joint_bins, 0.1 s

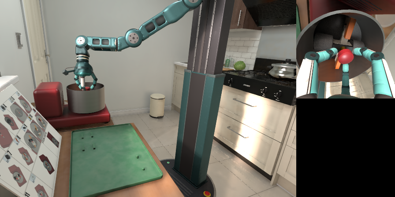R joints 33 48 41 23 -91 86, 533 -293 183, -14 -25 -96, -46 -84 29, 50, tips 0 -33 152, 29 16 152, -29 16 153. Torso joints 798. Base. Camera 824 664 445, -58 -75 -31, -80 60 4

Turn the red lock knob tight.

128 131 122 122 115 88 87 128 128 128 128 128 128 128 128 128 128 128 128 128
